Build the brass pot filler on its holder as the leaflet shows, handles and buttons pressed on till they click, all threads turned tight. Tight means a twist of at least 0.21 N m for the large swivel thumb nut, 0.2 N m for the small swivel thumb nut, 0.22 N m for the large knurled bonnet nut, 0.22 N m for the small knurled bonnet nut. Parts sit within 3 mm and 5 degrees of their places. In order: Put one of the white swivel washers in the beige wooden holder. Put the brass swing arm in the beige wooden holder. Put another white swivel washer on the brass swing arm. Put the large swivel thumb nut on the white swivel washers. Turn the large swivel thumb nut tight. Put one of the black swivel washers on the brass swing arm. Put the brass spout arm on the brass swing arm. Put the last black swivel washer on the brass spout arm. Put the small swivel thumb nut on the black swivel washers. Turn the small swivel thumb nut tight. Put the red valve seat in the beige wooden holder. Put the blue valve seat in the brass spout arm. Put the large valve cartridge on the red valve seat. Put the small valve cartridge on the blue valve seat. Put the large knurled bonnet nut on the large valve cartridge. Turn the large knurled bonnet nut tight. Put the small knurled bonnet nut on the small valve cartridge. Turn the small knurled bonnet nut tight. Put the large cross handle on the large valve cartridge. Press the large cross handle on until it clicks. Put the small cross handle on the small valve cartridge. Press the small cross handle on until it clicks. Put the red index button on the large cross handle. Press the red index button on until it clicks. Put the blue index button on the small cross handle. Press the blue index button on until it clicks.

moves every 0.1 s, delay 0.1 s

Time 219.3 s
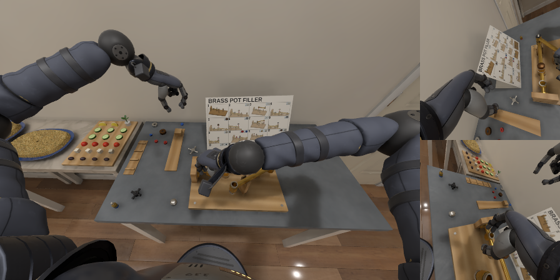C547 R492614305501600499432501573037t514521624i524573626m506573625r490540566l479539559e586554299 L466575356500600500418500443034t515478624i524429625m506429626r490459565l479461559e384546297

R454524489
R456527489500501500500 L501499500
R459530489500502500500
R466531490e463539498
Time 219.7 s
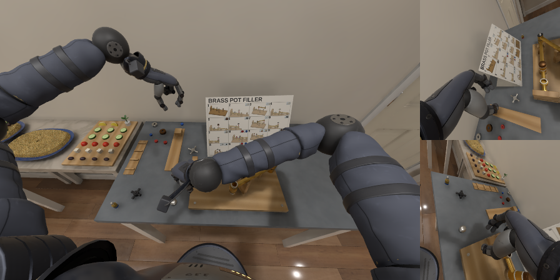C547 R472624301501600499434501575037t514521624i524573626m506573625r490540566l479539559e563564304 L465574357501600500418500442034t515478624i524429625m506429626r490459565l479461559e383545297

R474530491e476545493
R485524494500501501500e488542490
R493517497e496533490
R498510499e500523492
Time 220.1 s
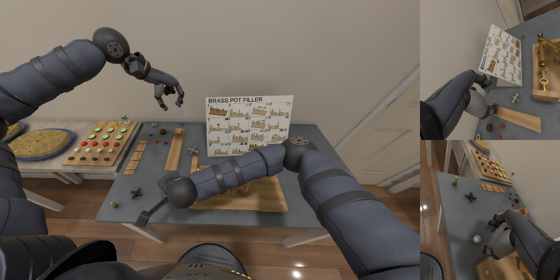C547 R462636298500600499435501576037t514521624i524573626m506573625r490540566l479539559e556581300 L465574357500600500418500442034t515478624i524429625m506429626r490459565l479461559e384545297

R500505499e501514495
Re501507497
hold
hold
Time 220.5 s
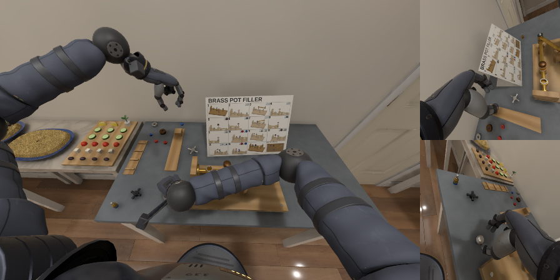C547 R461638298500600500435500576037t514521624i524573626m506573625r490540566l479539559e557585299 L465574357500600500418500442034t515478624i524429625m506429626r490459565l479461559e383545297

hold
hold
R500509500e501512495
R500519500e502525489
R500523500e503530485
